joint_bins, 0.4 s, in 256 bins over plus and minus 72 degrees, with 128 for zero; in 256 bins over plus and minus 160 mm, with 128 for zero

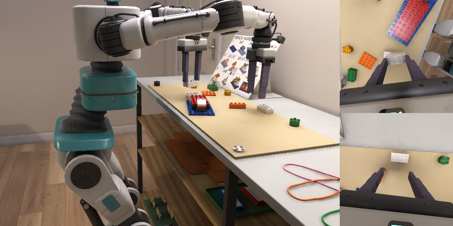R joints 102 22 -103 66 104 -88 46, 572 -155 946, -1 0 -100, -7 -100 0, 78. L joints 105 29 -96 108 104 -88 11, 403 85 961, 0 1 -100, -92 -39 0, 56. Torso joints 330. Base. Camera -67 -1140 1204, 28 91 -29, 96 -29 1

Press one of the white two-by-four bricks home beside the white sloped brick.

122 118 129 102 127 127 109 155 126 94 133 107 129 127 98 91 129 128 128 128
